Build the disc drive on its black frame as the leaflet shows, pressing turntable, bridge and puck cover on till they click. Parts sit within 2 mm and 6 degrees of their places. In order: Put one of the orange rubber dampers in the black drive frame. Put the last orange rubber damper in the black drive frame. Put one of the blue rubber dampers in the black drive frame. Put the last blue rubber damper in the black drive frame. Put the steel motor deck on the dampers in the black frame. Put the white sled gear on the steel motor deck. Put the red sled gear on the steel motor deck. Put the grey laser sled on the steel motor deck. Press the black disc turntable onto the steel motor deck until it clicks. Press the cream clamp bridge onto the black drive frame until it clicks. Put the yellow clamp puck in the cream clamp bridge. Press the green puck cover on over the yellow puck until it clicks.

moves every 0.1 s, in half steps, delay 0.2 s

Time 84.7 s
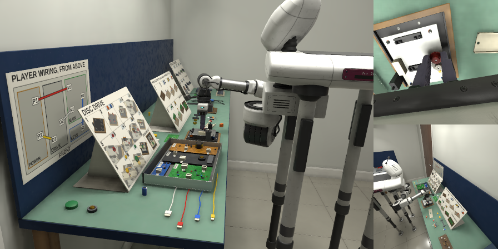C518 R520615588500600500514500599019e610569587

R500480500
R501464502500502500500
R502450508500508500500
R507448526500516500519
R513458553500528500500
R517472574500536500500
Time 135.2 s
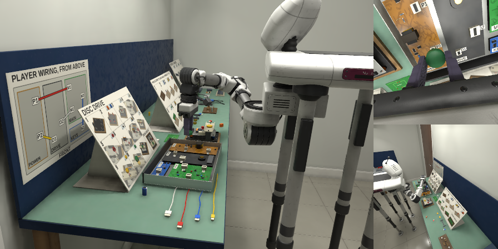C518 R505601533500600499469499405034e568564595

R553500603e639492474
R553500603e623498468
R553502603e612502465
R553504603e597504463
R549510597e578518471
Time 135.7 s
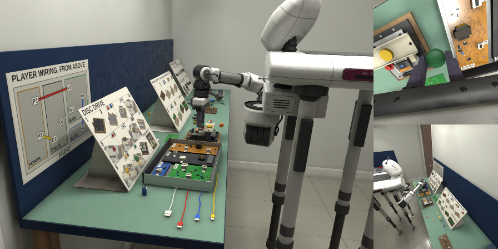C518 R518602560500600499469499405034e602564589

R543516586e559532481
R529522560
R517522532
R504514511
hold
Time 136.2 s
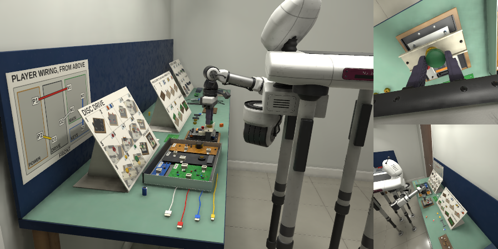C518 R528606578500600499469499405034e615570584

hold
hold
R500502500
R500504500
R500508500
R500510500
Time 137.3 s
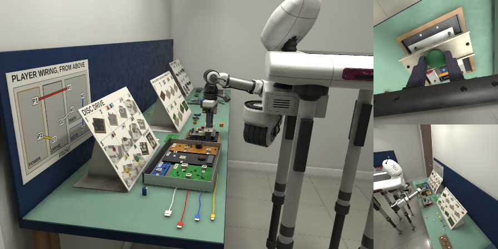C518 R528609578500600500469500405034e615572584

hold
hold
R498504501
hold
hold
R500500500
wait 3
R500500500500500500515
R500500500500500500508
hold
hold
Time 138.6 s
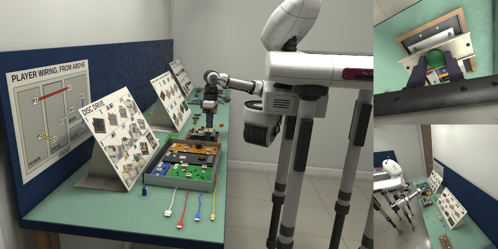C518 R528610578500600499469500405034e616572584

hold
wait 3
R498488501
R498472501
R500442500
R503414498
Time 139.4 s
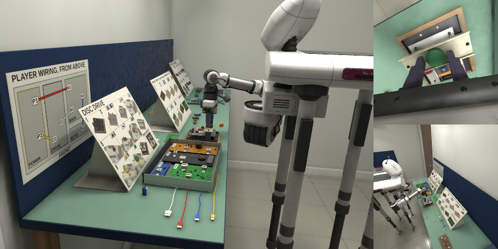C518 R527607578500600499469500405042e615571584

R508398493e494446487
R516400488e500448481
R531426481e516464476
R543458474e529490478
R543484474e527516491
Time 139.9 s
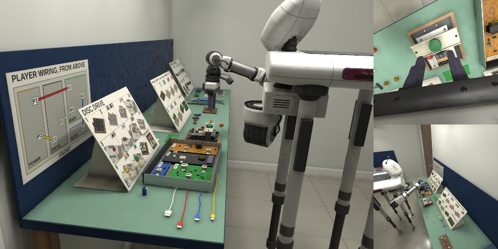C518 R531585576500600500469500405042e615560581

R533496480e520524498
R518502491
R507502496
R502500499
hold
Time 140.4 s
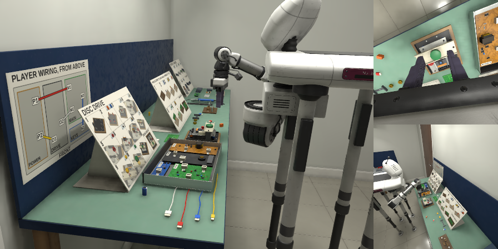C518 R538583572500600500469500405042e619563579

hold
hold
hold
hold
hold
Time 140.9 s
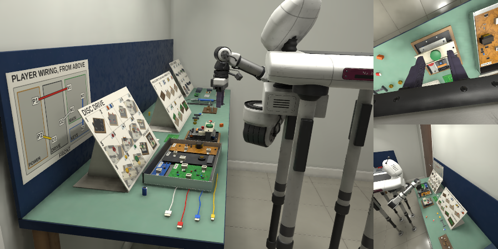C518 R538583572500600500469500405042e619563579

hold
hold
hold
hold
hold
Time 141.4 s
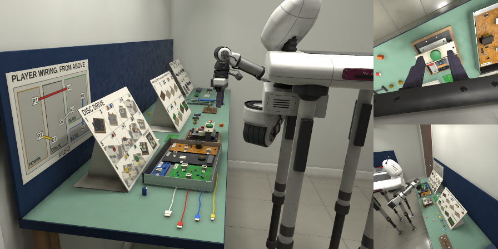C518 R538583572500600500469500405042e619563579

done
